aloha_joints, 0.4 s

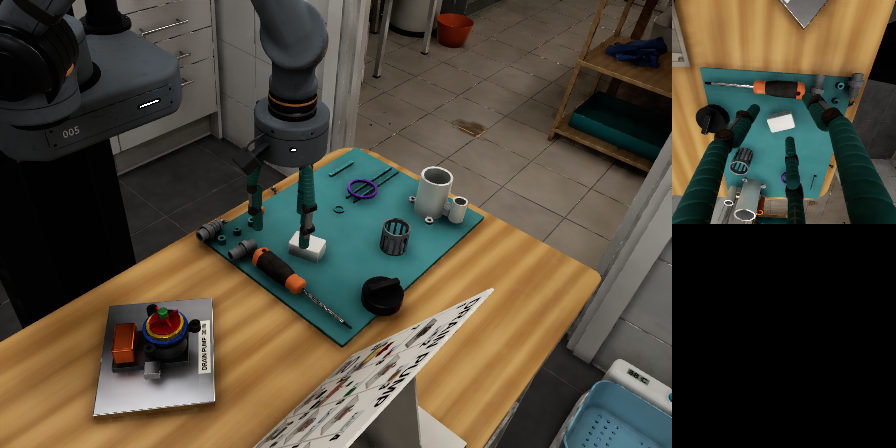R joints 28 -74 31 120 -9 34 -100, 425 158 100, 0 0 -100, -68 -74 0, 76. Torso joints 777. Base. Camera 883 -309 672, -47 60 -65, 74 67 8
[0.486, -1.284, 0.545, 2.087, -0.154, 0.594, -1.748, 0.60, 0.777, 0.000, 0.000, 0.000]

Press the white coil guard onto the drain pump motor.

[0.410, -1.322, 0.705, 1.940, -0.142, 0.569, -1.670, 0.60, 0.778, 0.000, 0.000, 0.000]
